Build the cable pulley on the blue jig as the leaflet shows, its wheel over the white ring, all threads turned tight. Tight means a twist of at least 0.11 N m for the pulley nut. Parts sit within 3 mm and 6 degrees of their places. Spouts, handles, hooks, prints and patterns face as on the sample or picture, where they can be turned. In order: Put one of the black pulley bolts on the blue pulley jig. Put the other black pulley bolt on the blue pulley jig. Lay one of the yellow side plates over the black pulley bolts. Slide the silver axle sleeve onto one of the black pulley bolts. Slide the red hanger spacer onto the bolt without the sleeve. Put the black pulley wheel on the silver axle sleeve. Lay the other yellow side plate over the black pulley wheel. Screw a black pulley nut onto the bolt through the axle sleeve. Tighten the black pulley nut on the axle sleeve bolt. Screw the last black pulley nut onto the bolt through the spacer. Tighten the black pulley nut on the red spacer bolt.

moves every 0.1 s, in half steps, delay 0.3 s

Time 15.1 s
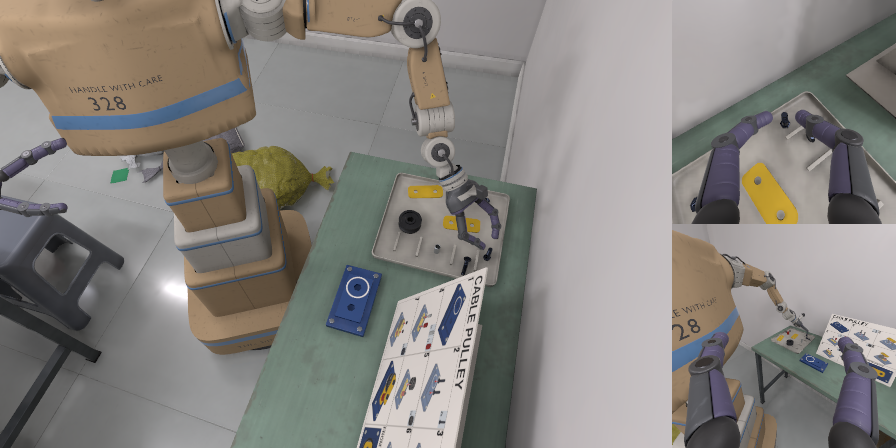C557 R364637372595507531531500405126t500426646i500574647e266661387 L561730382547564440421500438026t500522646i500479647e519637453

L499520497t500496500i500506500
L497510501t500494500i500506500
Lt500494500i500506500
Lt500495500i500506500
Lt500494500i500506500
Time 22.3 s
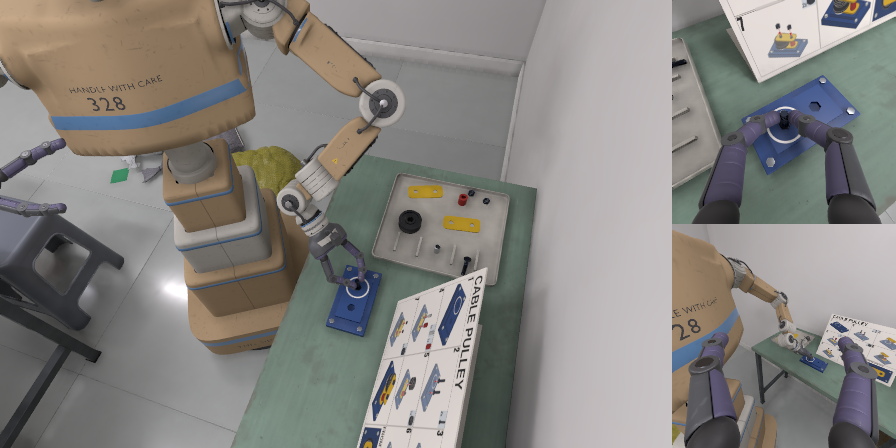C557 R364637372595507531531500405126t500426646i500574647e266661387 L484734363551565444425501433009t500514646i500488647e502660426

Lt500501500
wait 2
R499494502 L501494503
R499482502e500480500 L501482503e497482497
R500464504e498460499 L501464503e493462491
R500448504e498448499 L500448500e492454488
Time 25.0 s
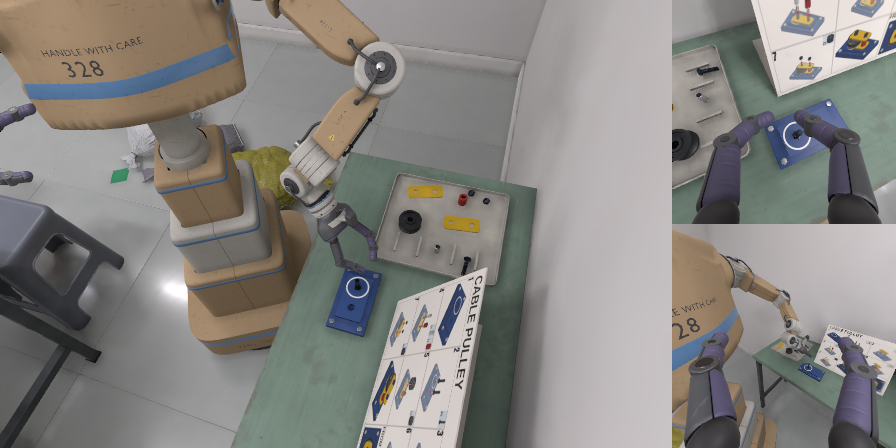C557 R364617372595507531531500405126t500426646i500574647e265640387 L494721368551574456441492419022t500520646i500481647e503634423

L595520579498404553500e535464542
L584506579494400552500e532464543
L573494575491400548500e530464544
L560482565491406544500e524468542
L549472554492414542500e518472540
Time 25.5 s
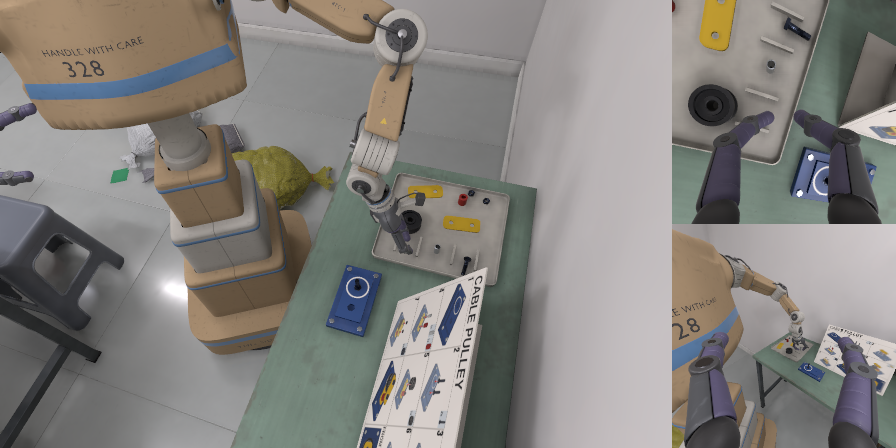C557 R364617372595507531531500405126t500426646i500574647e265640388 L520730387532594488521481404022t500520646i500481647e513625435

L537470543492426536500e514480536
L526472532493442527500e510482523
L515478521496460520500
L507484509497478512500
L501494507
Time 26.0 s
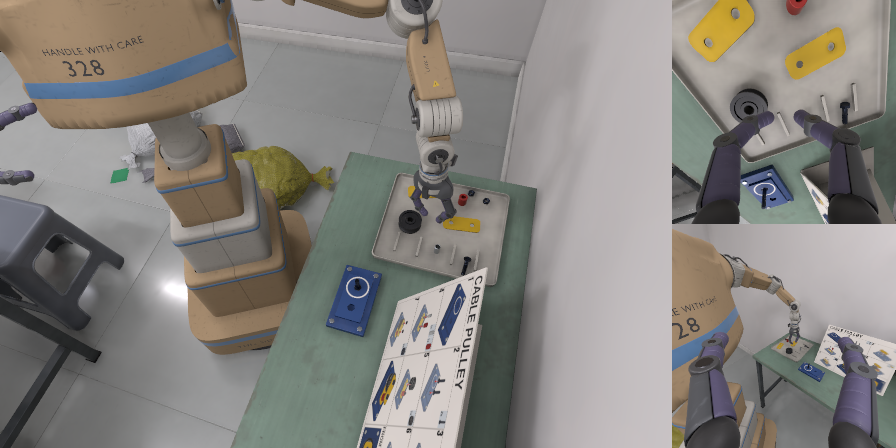C557 R364617372595507531531500405126t500426646i500574647e265640387 L533726402503600494585495448022t500520646i500481647e518618446

L499496504
hold
hold
hold
hold
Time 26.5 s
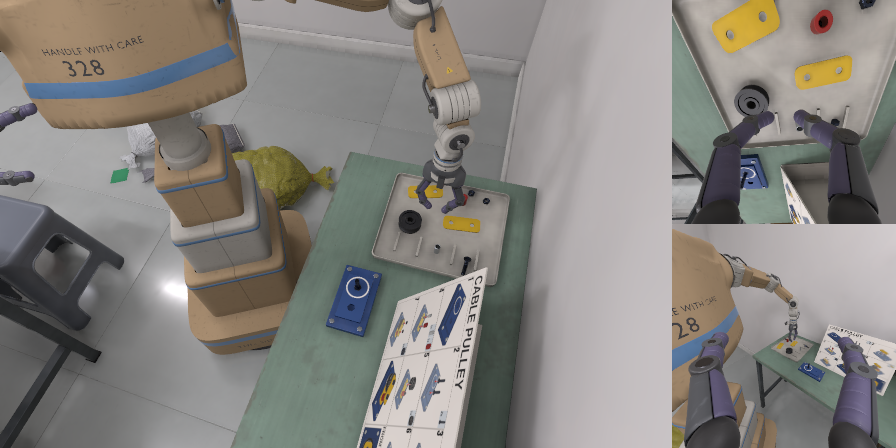C557 R364617372595507531531500405126t500426646i500574647e265640388 L535724404496600492592500461022t500520646i500481647e518617447

L496496500
hold
L496494500
hold
L497496501
hold
B503501500
B511503500
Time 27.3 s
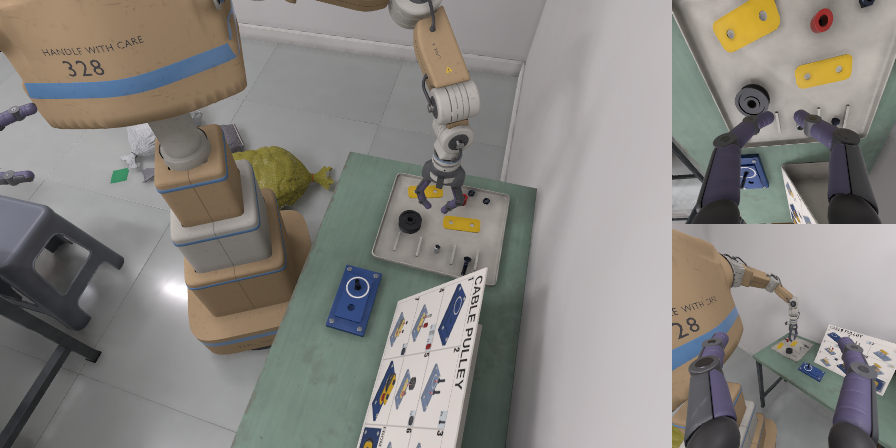C557 R364617372595507531531500405126t500426646i500574647e265640388 L534723404496600492592500461022t500520646i500481647e518617447

B521506500
B529509500
B535511499
B539512499
B541512500
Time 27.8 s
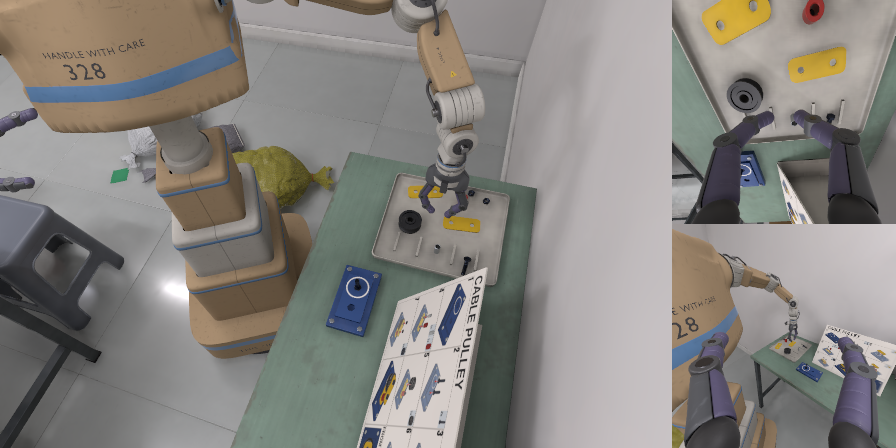C557 R367617365595507531531500405126t500426646i500574647e269639380 L538723397497600492592500461022t500520646i500481647e522617439

B539512500
B534510500
B527508500
B518505500
hold
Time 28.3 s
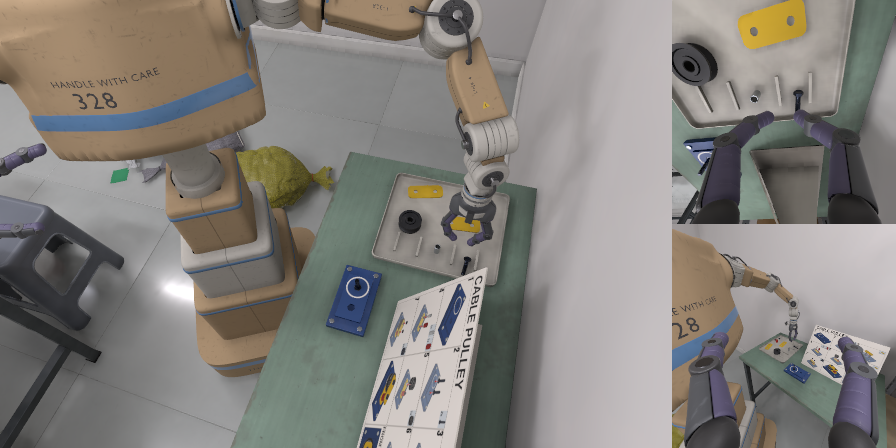C557 R377617346595507531531500405126t500426646i500574647e278640362 L548724378496600492592500461022t500520646i500481647e532617421

hold
hold
hold
hold
hold
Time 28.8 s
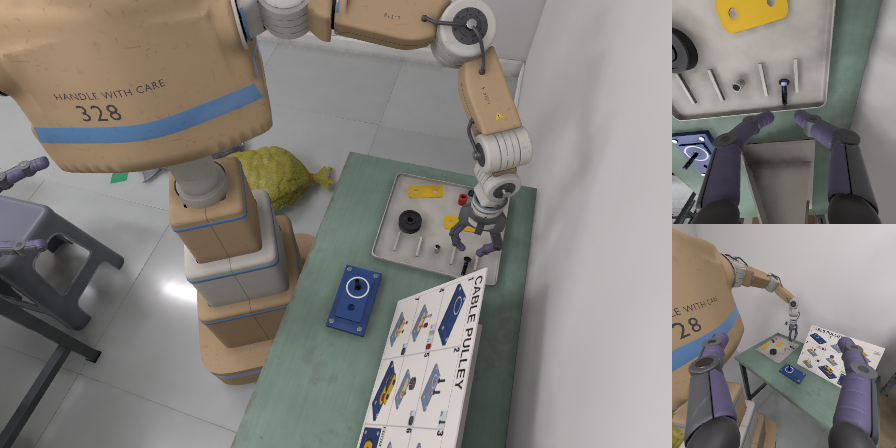C557 R379617343595507531531499405126t500426646i500574647e280640359 L549723374497600492592500461022t500520646i500481647e534617417

hold
hold
L497500501500492500500
L496504500500482500500
L496506499500472500500
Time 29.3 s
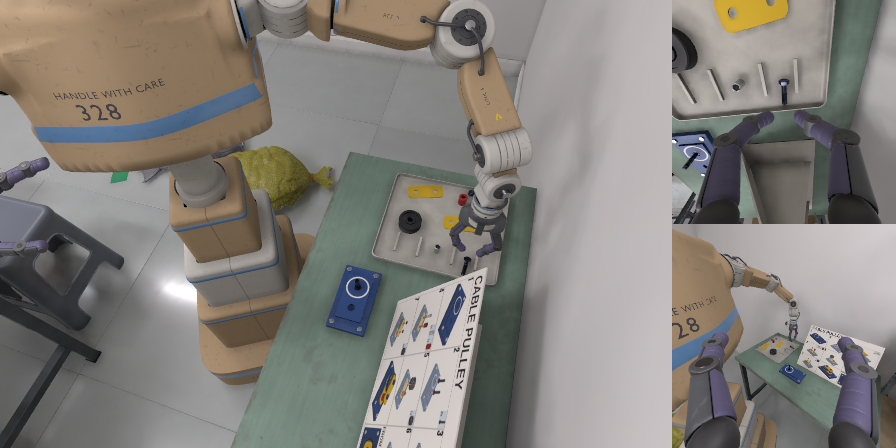C557 R379617342595507531531500405126t500426646i500574647e281640358 L550724374496600492592500461022t500520646i500481647e534617417

L498508499499464497500
L497508501499462497500
L496504499500460500500
L497504501500460500500
L498502499500460500500
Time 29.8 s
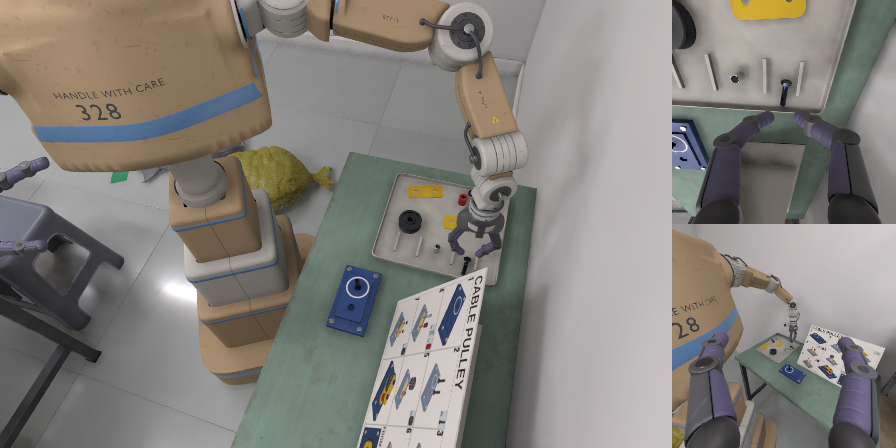C557 R379617342595507531531500405126t500426646i500574647e281640358 L549726373499600491599500485022t500520646i500481647e533619417

L497502501500460500500
L496500500500460500500
L496500500500460500500
L497500501500460500500
L497500501500460500500
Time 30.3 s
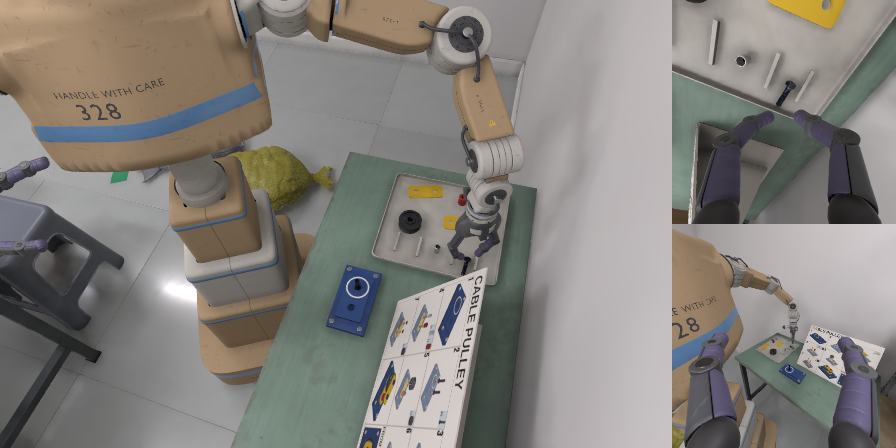C557 R379617342595507531531500405126t500426646i500574647e281640358 L549728373502600492598500521022t500520646i500481647e533620417

L497500501500460500500
L497500501501460498500
L498498499499460497500
L496498500498460499500
L497498503500460500500
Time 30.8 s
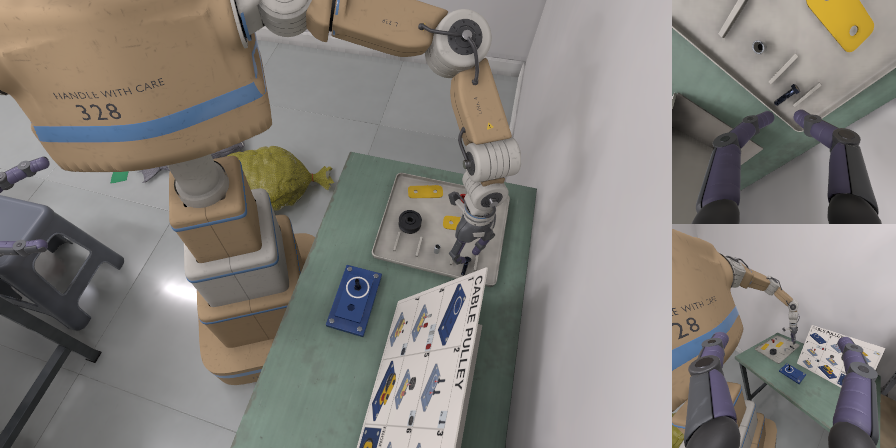C557 R379617342595507531531500405126t500426646i500574647e281640358 L549728373505600493584500555022t500520646i500481647e533622417

L499498502500460500500
L500498500500460500500
L497498501500460500500
L496498500500460500500
L497498501500460500500
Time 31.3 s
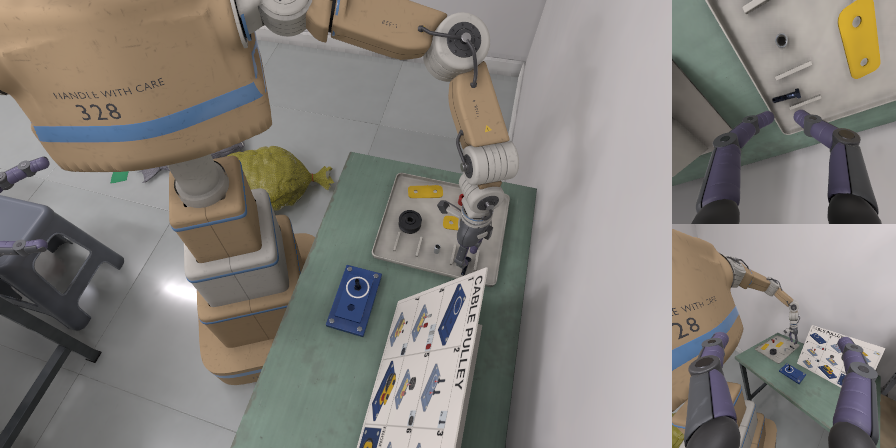C557 R379617342595507531531500405126t500426646i500574647e281640358 L549729373507600495558500581022t500520646i500481647e532623416

L499498502500460500500
L499498502500460500500e497502486
L497498501500460500500
L498498499501460498500
L497498501501460498500
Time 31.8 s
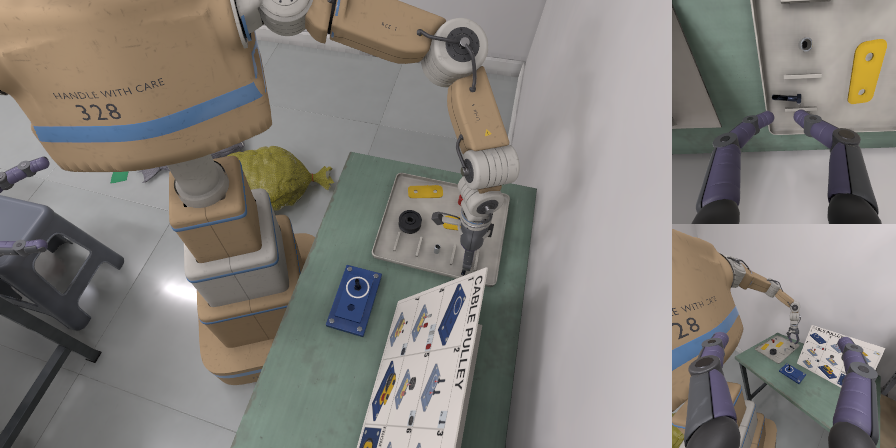C557 R379617342595507531531500405126t500426646i500574647e281640358 L549729373508600498525500597022t500520646i500481647e531624414

L497498501500462500500
L497498501500460500500
L497498501500460500500
L497498501498460499500
L497498501500460500500
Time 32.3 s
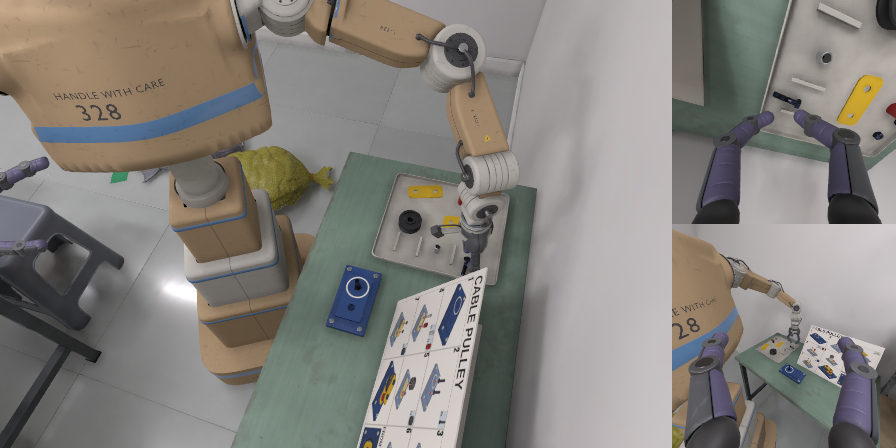C557 R379617342595507531531500405126t500426646i500574647e281640358 L549730373508600501489499599022t500520646i500481647e530626412

L499498502500462500500
L497498501500460500500
L497498501501460498500
L497498501501460498500
L499498502500460500500
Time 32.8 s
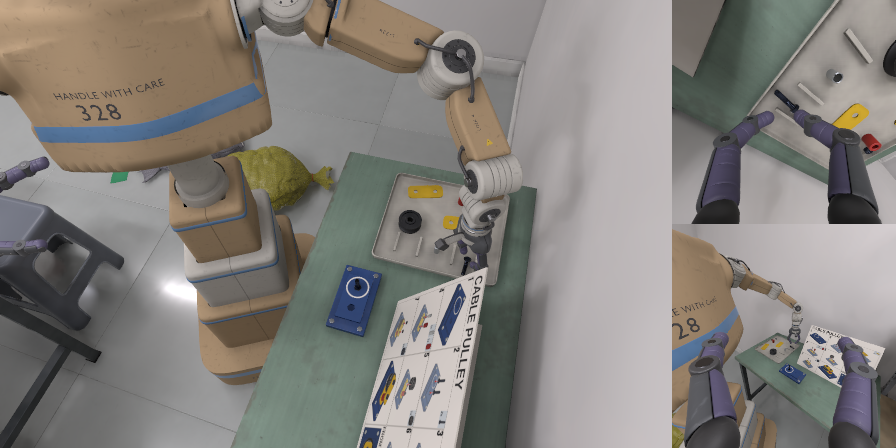C557 R379617342595507531531500405126t500426646i500574647e281640358 L549730372507600504455500589022t500520646i500481647e529628411

L497498501500460500500
L497498501500462500500
L499498502500460500500
L497498501500460500500
L497498501500460500500
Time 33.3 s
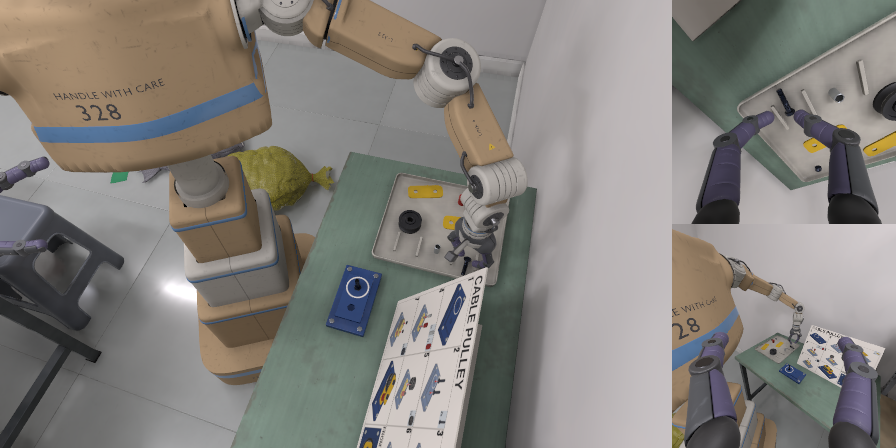C557 R379617342595507531531500405126t500426646i500574647e281640358 L549730372506600507428500570022t500520646i500481647e528630409

L499498502501460498500
L497498501499460497500
L497498501498462499500
L497498501500462500500
L497498501500460500500
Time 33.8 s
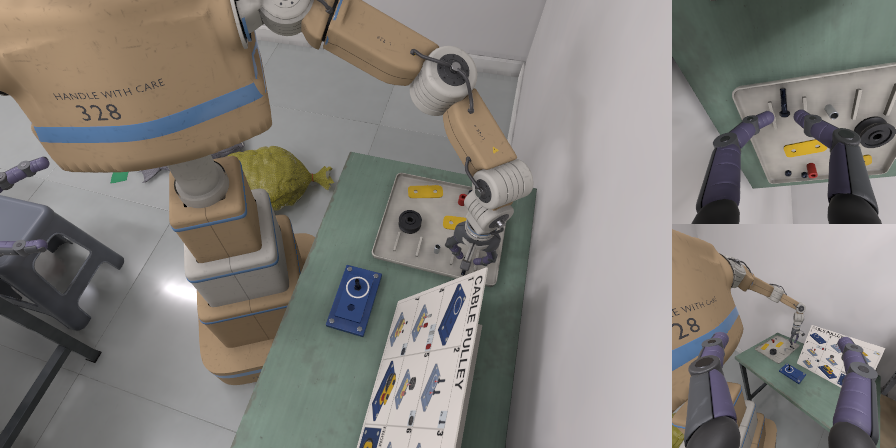C557 R379617342595507531531500405126t500426646i500574647e281640358 L549731372503600508407500536022t500520646i500481647e526632406

L497498501500460500500
L499498504500460500500
L499498504500460500500
L499498504500460500500
L497498501500462500500
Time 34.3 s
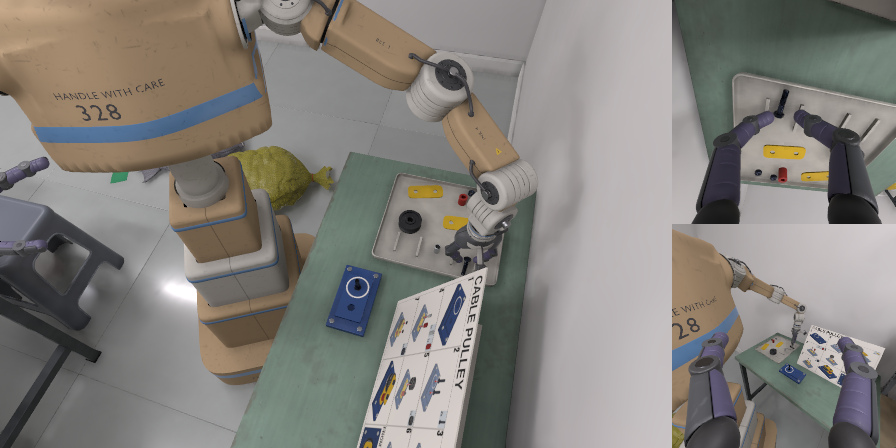C557 R379617342595507531531500405126t500426646i500574647e281640358 L549731372500600509400499501022t500520646i500481647e525633404

L497498501501460498500
L497498501501460498500
L497498503500464500500
L497498503500478500500
hold
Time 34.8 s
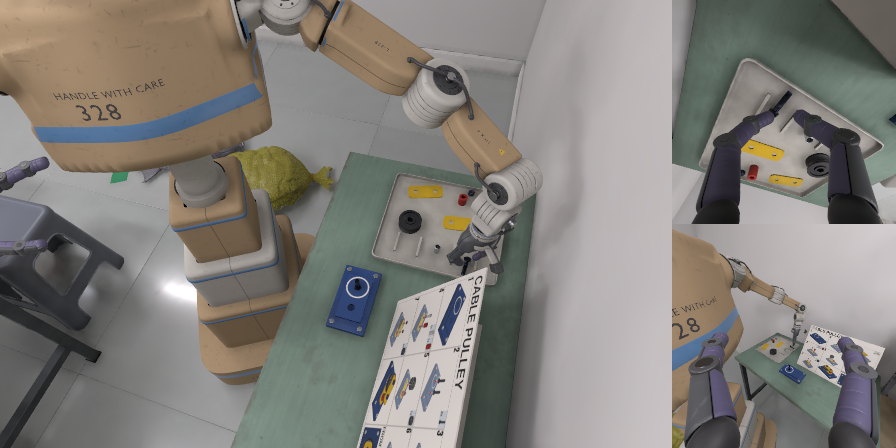C557 R379617342595507531531500405126t500426646i500574647e281640358 L549732372497600508406500465022t500520646i500481647e523635402

L497496501498498499500
hold
L499494504500500500500
hold
hold
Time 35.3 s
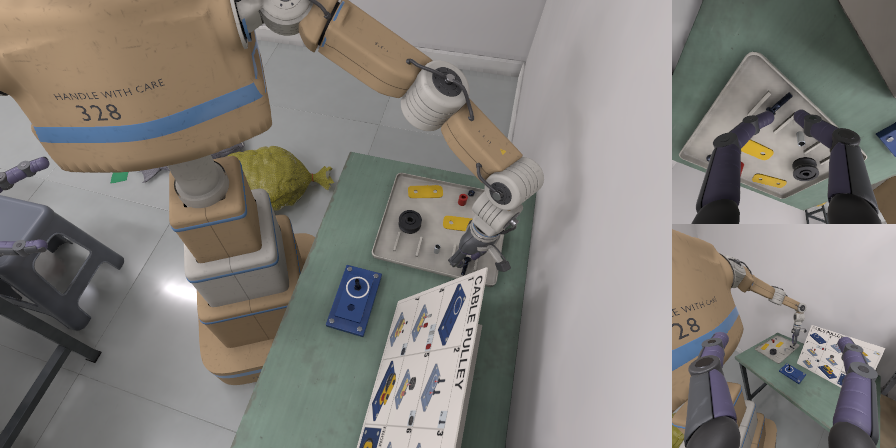C557 R379617342595507531531500405126t500426646i500574647e281640358 L549732372496600507411500455022t500520646i500481647e523635402

hold
hold
hold
L496496505
hold
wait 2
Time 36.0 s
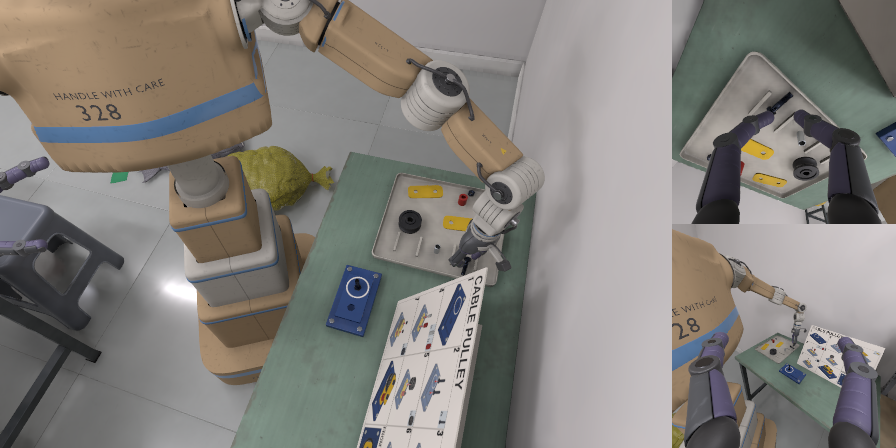C557 R379617342595507531531500405126t500426646i500574647e281640358 L549732372496600508411500455022t500520646i500481647e523635402

L498498499500484500500
L499498497499468497500
L496498499499460497500
L497498503501460498500
L496498505500460500500
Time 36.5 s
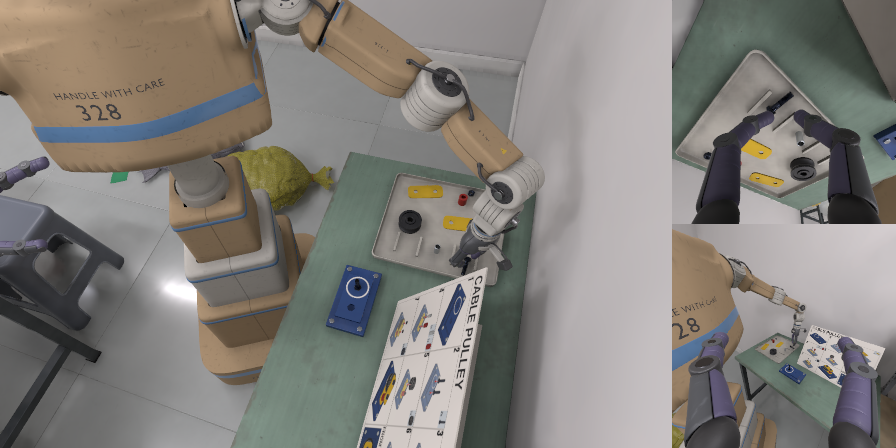C557 R379617342595507531531500405126t500426646i500574647e281640358 L549732372495600507416500446022t500520646i500481647e522635401

L497498503500460500500
L497498503500460500500
L496498500500460500500
L497498501498460499500
L497498501498460499500
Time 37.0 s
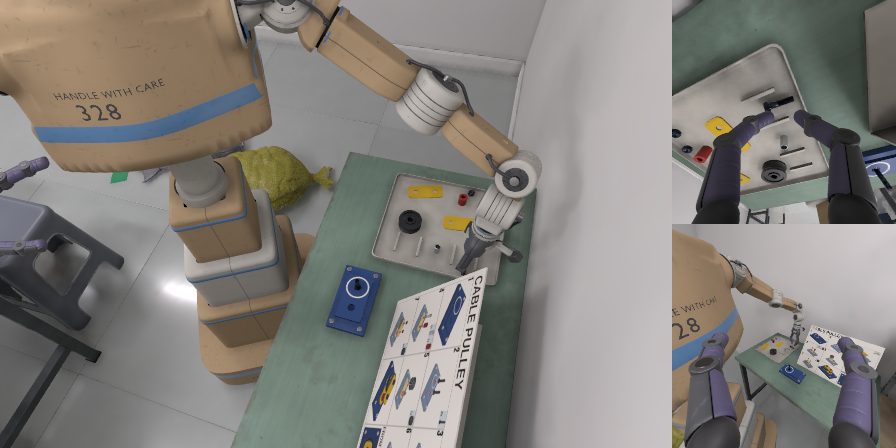C557 R379617342595507531531500405126t500426646i500574647e281640358 L549733372493600505441500419022t500520646i500481647e521640403

L499498502500460500500
L499498502500458500500
L497496501499458497500
L497498501501460498500
L499498502500460500500
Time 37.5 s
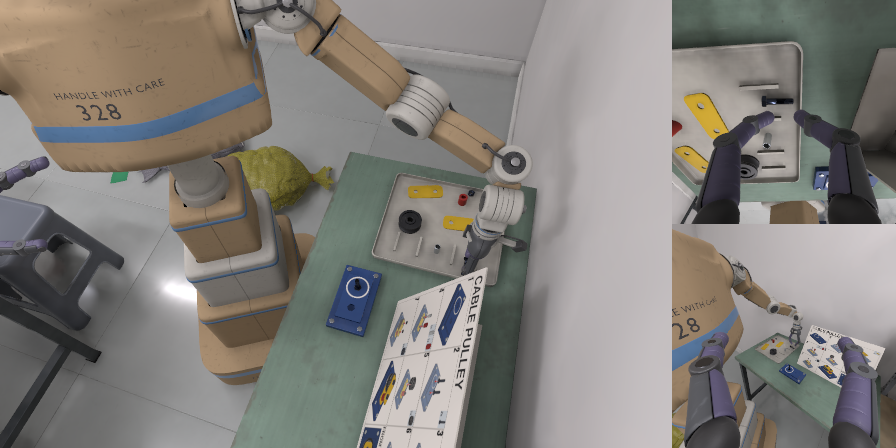C557 R379617342595507531531500405126t500426646i500574647e281640358 L549733371491600503473500404022t500520646i500481647e516650409

L499498502500460500500
L497498501501460498500
L497498501501460498500
L497498501501460498500
L497498501501460498500
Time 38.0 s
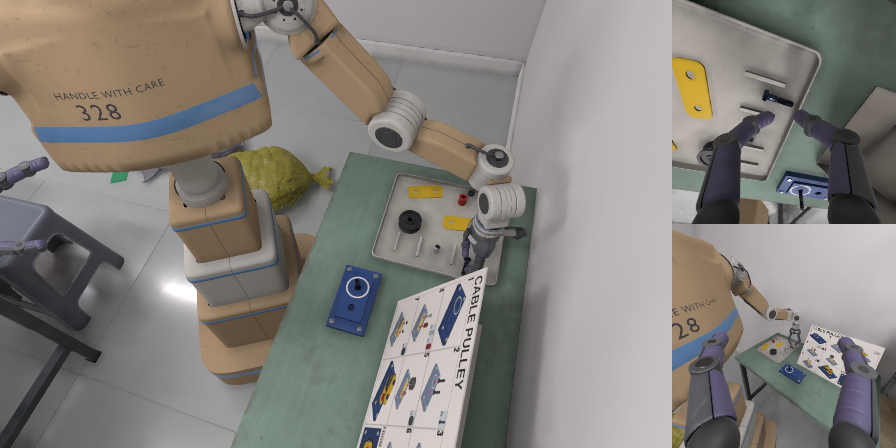C557 R379617342595507531531500405126t500426646i500574647e281640358 L549733372491600500506500400022t500520646i500481647e509657410

L497500501499460497500
L499500502498460499500
L499502502500460500500
L498502499501460498500
L498502499501462498500
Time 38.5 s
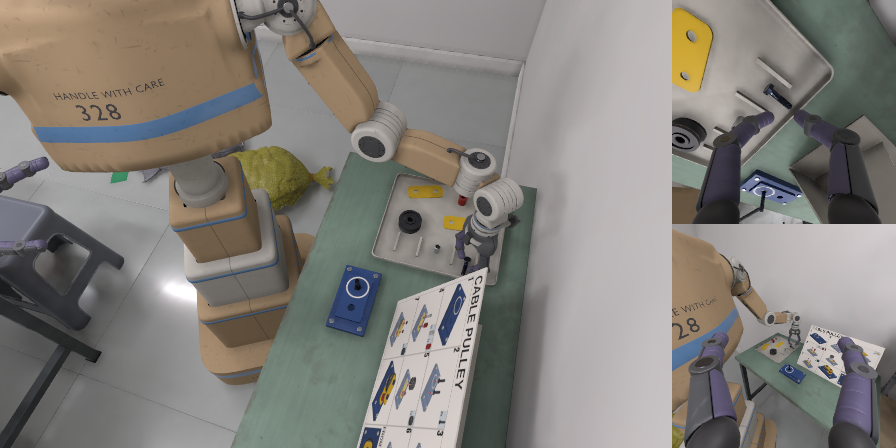C557 R379617342595507531531500405126t500426646i500574647e281640358 L549734372492600496545500411022t500520646i500481647e499664410

L498502499500460500500
L498502499500460500500
L498504499501460498500
L497506501501460498500
L497508501500462500500
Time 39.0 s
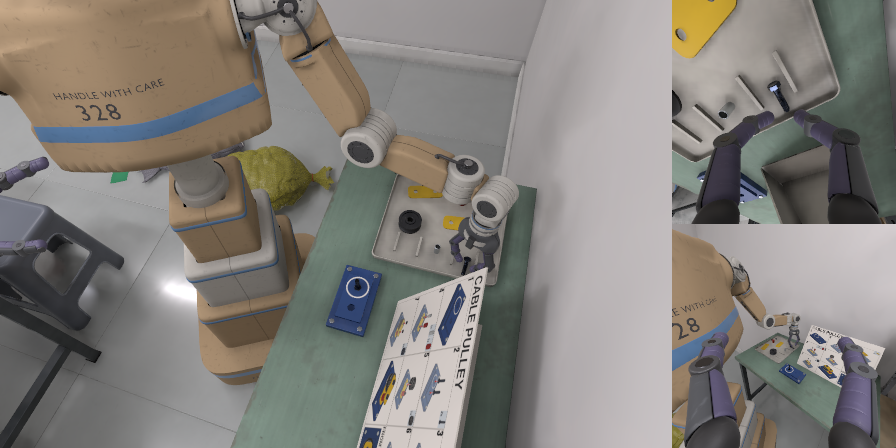C557 R379617342595507531531500405126t500426646i500574647e281640358 L549735371493600493574500432022t500520646i500481647e494666408

L498506499500468500500
L498506499503478499500
L497502501503488499500
hold
hold
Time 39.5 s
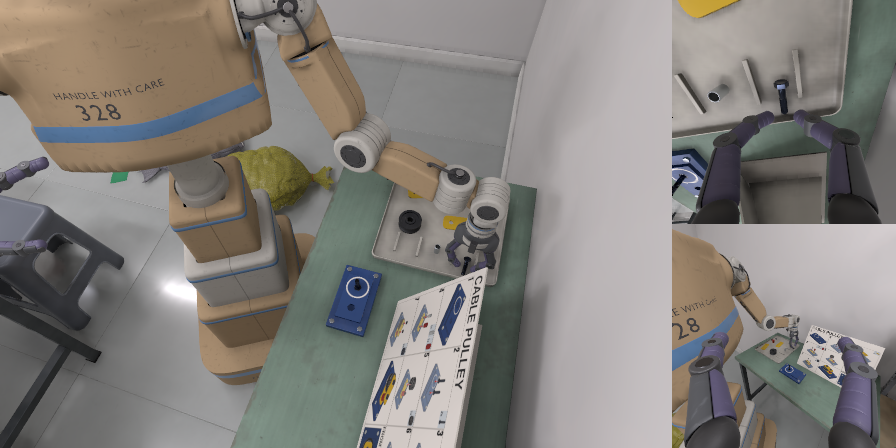C557 R379617342595507531531500405126t500426646i500574647e281640358 L548738371496600492591500458022t500520646i500481647e492667406

L499498502
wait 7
L500498500
hold
hold
hold
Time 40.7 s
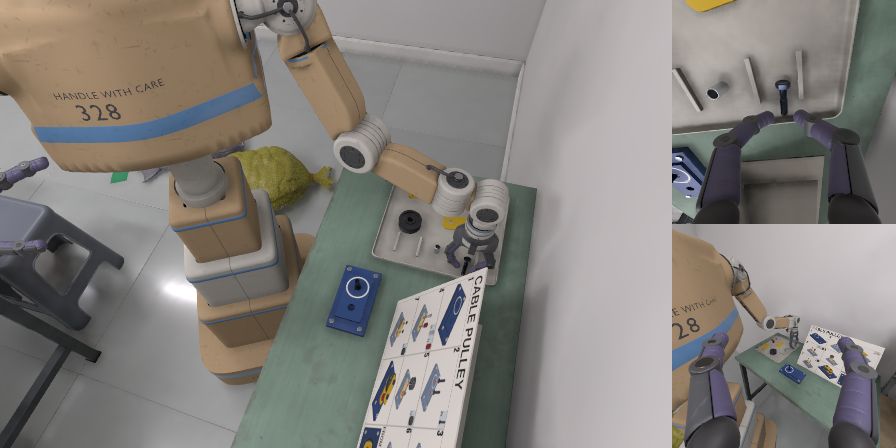C557 R379617342595507531531500405126t500426646i500574647e281640358 L548738371496600493591500459022t500520646i500481647e492666406

L499498502
L501502503
L501506503498500499500e503492488
L501506503
L499506502
L499506504500500500500
L499506504
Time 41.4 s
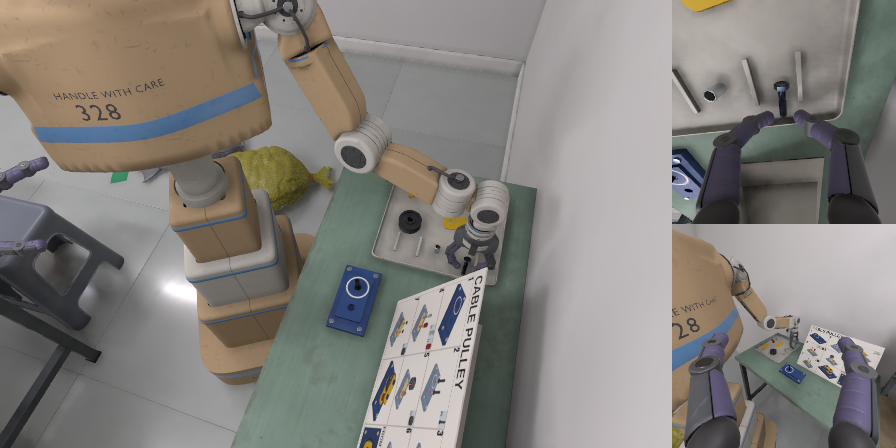C557 R379617342595507531531500405126t500426646i500574647e281639358 L549739371496600492591500459022t500520646i500481647e492665405

L499506502e504494489
L499504502e503492486
L497502501e503494488
L499500502
L499500502
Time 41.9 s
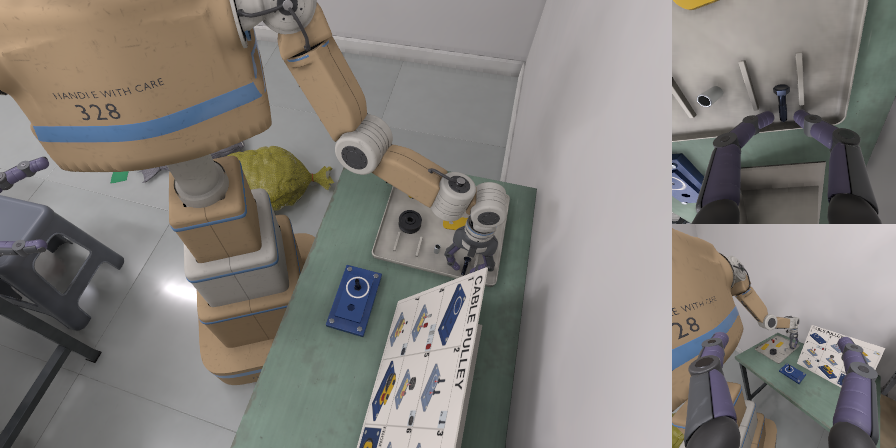C557 R379617342595507531531500405126t500426646i500574647e281640358 L549742371496600492591500459022t500520646i500481647e492665404

L499502502
L499498502
hold
Li500501500
hold
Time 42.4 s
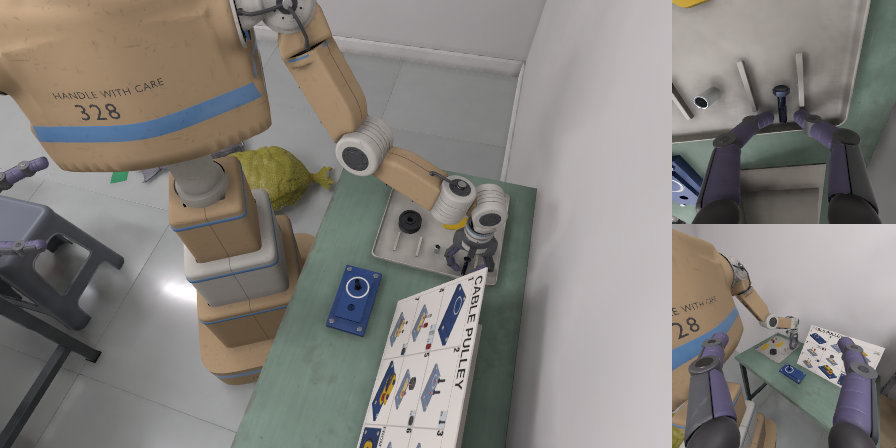C557 R379617342595507531531500405126t500426646i500574647e281639358 L549742371496600492591500459022t500520646i500481647e493664402

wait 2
Lt500499500i500502500
L499496502500502500500t500495500i500505500
hold
Lt500495500i500505500
L499498502t500495500i500505500
Lt500495500i500505500
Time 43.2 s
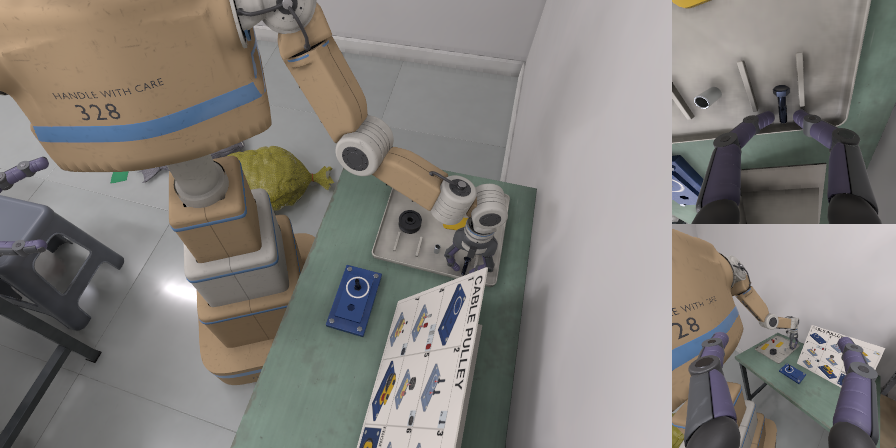C557 R379617342595507531531500405126t500426646i500574647e281640358 L549742371496600492591500458017t500517646i500483647e493664402

Lt500495500i500506500
Lt500497500i500503500
Lt500497498i500506497
Lt500495497i500510495
hold
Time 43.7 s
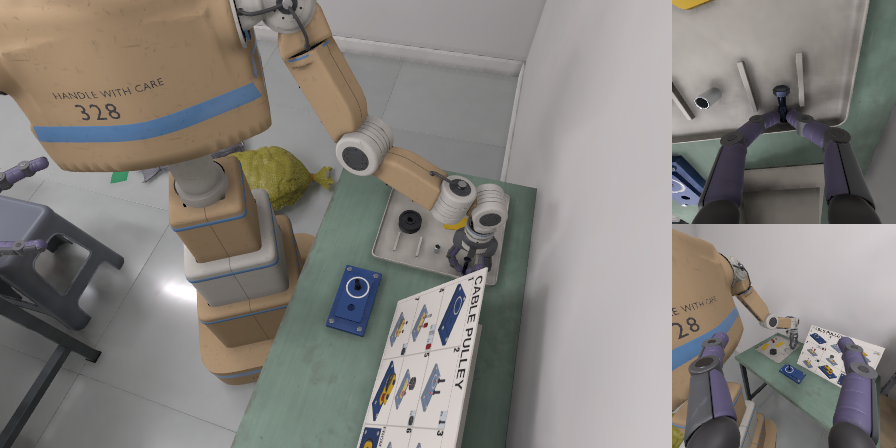C557 R379617342595507531531500405126t500426646i500574647e281639358 L549742371496600492591500458006t500510647i500488648e493664402

Lt500494498i500509497
hold
hold
hold
hold
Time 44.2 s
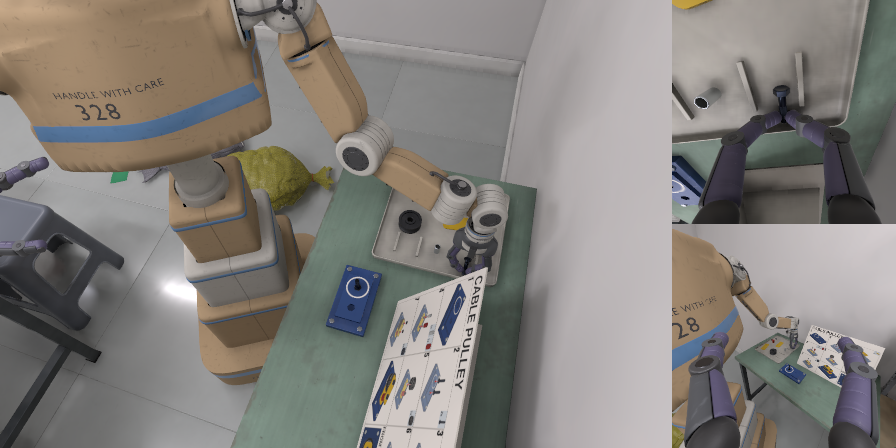C557 R379617342595507531531500405126t500426646i500574647e281639358 L549742371496600492591500458004t500510646i500489647e493664402

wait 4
L499496502495500502500
L499494504492502503500e501496492
L499492504490506504500
L497490503489512506500
L495490507489520506500
L494492509491528505500t500496498
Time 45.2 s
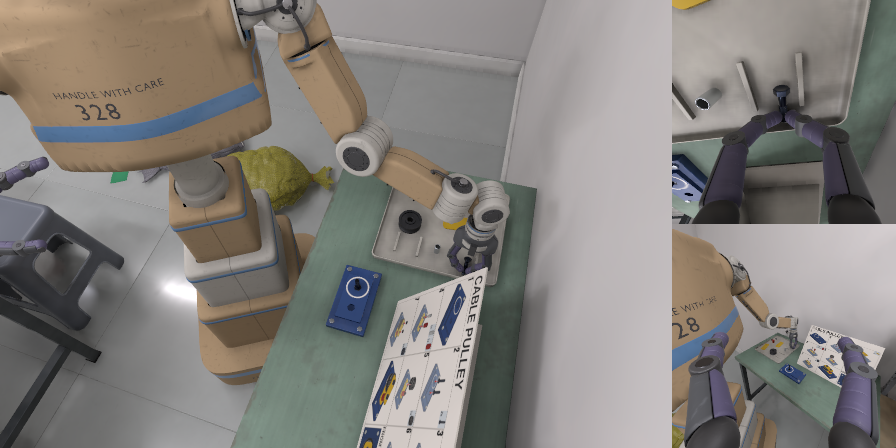C557 R379617342595507531531500405126t500426646i500574647e281639358 L549742371494599488590500457001t500509646i500491646e493664402

L494494509494534504500t500496498i500506497
L493496508495536502500t500495498i500508497
L493496508497536501500t500494498i500509496
L495496507499524502500
Lt500493497i500510495
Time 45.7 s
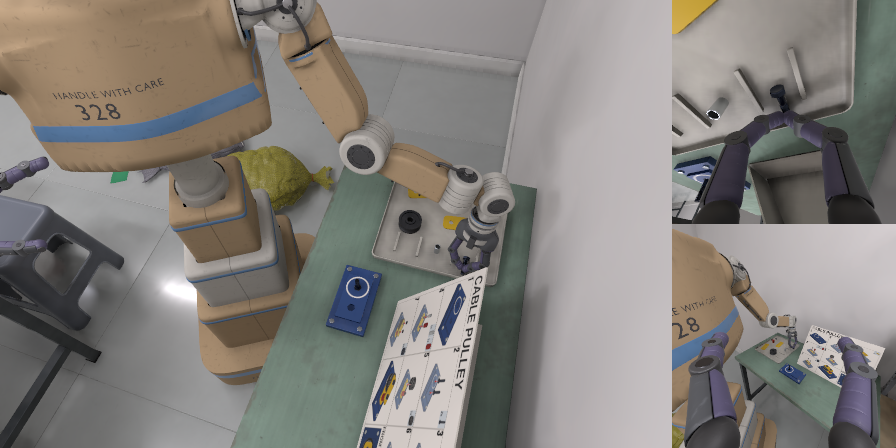C557 R379617342595507531531500405126t500426646i500574647e281639358 L547740372486598483576500435000t500507645i500494645e494664403

hold
Lt500494498i500508497
Lt500499500i500501500
hold
Lt500499499i500502499
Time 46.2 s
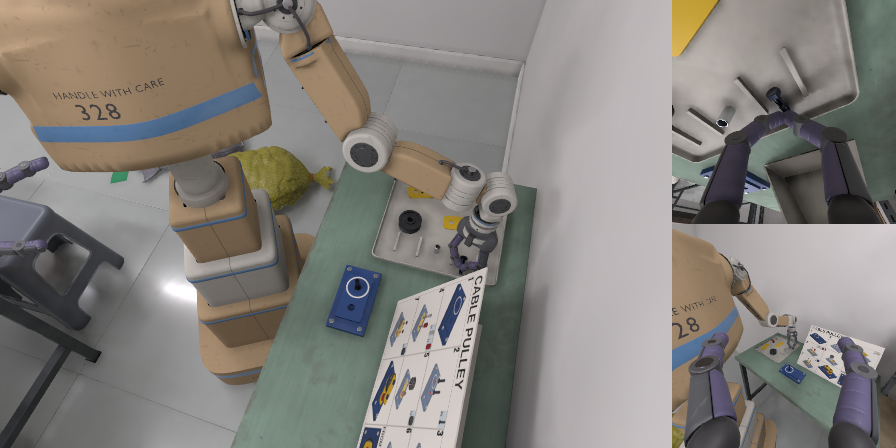C557 R379617342595507531531500405126t500426646i500574647e281639358 L547740373484597485569500428000t500506645i500494645e495663404

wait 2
Li500503499
hold
L499492502
L499486502t500498499
L499484504501496498500t500499499i500501499
L500484504504488495500t500503500i500497500
L500488506507480492500t500507501i500493501
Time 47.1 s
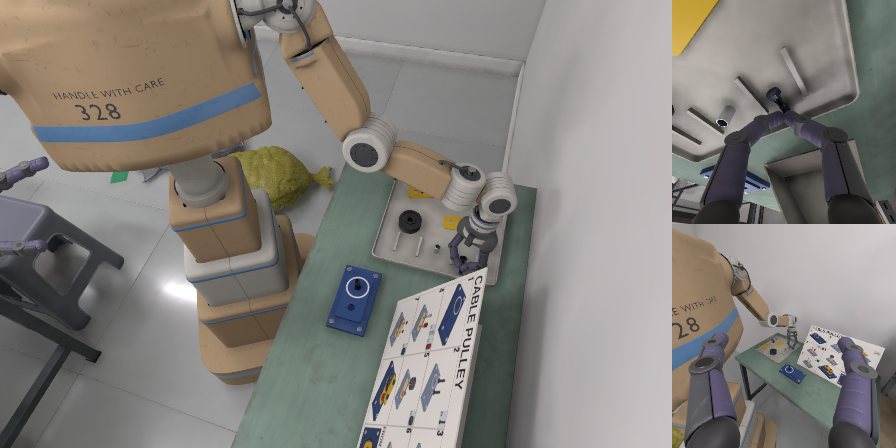C557 R379617342595507531531500405126t500426646i500574647e281639358 L547740373484597485569500428000t500507645i500494646e495664404

L503490508510474491500t500507501i500493501
L504492506510472491500
L503494508513470490500
L503496508515468491500
L505498509514470493500e506494491
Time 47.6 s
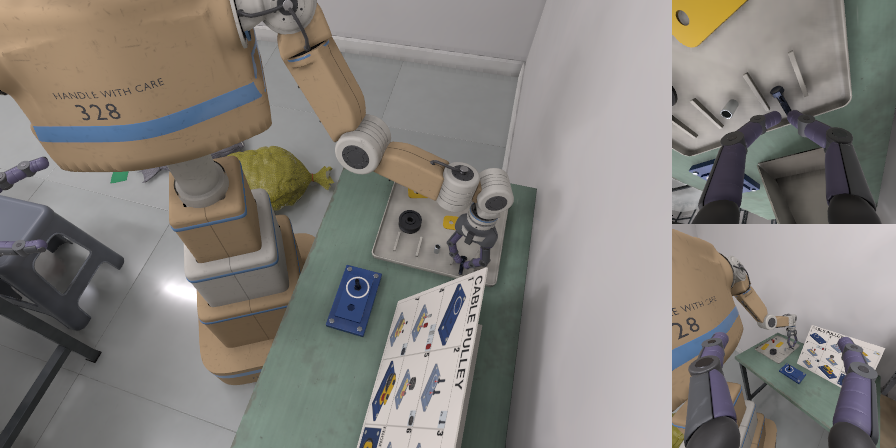C557 R379617342595507531531500405126t500426646i500574647e281639358 L548737374491599488579500439010t500514646i500487647e491666405

L506498507511474494500e510490485
L502498505510480496500e510490487
L500498504
L500498504503496499500
hold
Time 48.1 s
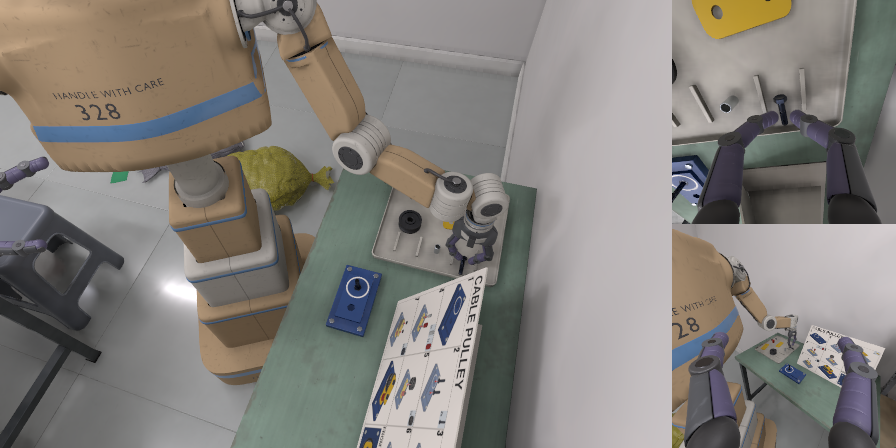C557 R379617342595507531531500405126t500426646i500574647e281640358 L549737376500600498592500462013t500515646i500486647e492665404

hold
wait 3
L497500501
L496504500499498502500
L496506500499496502500e502492486
L497506501498496499500e502492484
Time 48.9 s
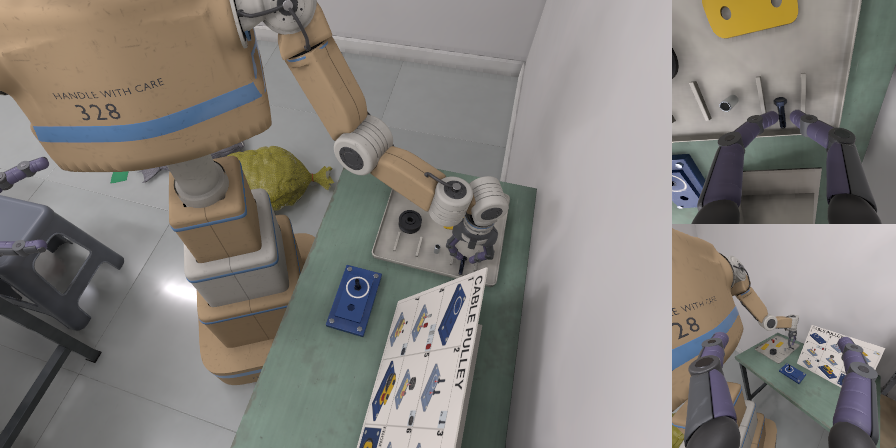C557 R379617342595507531531500405126t500426646i500574647e281639358 L549737376500600500594500465013t500515646i500486647e492665404

L497506501500496500500
L497506501500496500500
L497504501
L497506501
L499506502
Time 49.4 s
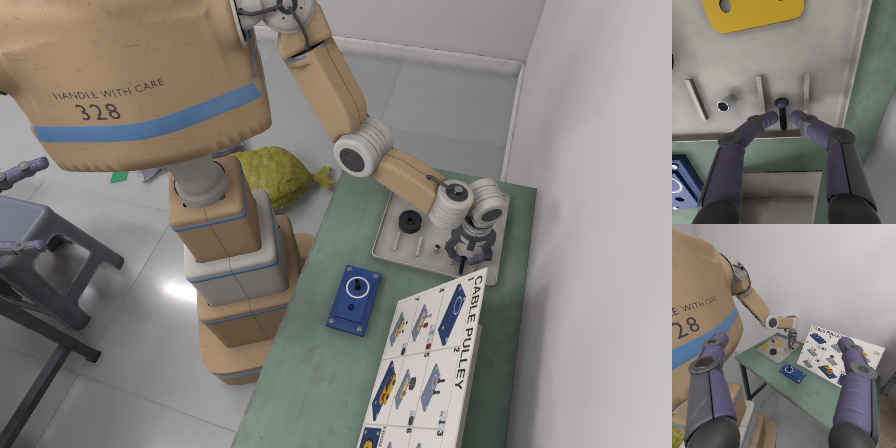C557 R379617342595507531531500405126t500426646i500574647e281639358 L549739376500600500595500468013t500515646i500486647e492664401

L499504502
L499502502
L499502502
L502502501
hold
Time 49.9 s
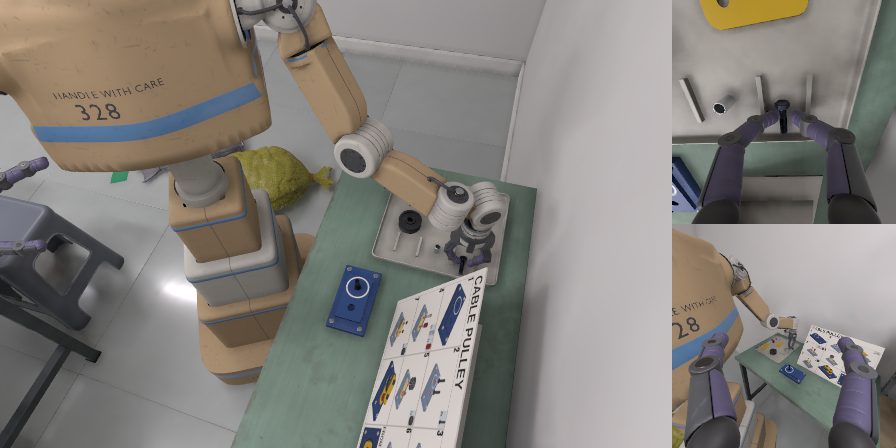C557 R379617342595507531531500405126t500426646i500574647e281639358 L549741376500600500595500468013t500515646i500486647e492664401

L499500502
L499500502e504492489
L499502502
L499498502e501502503
hold
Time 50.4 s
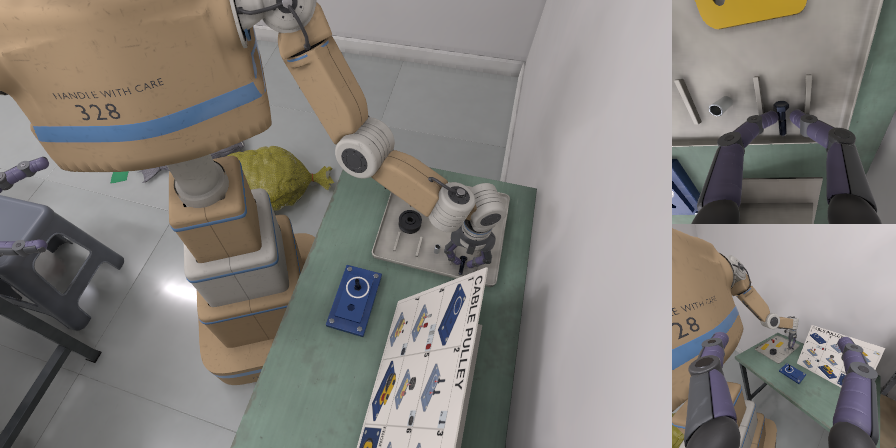C557 R379617342595507531531500405126t500426646i500574647e281639358 L549742376500600500595500468013t500515646i500486647e493663400

hold
hold
hold
hold
Lt500495500i500505500
L499496502500502500500
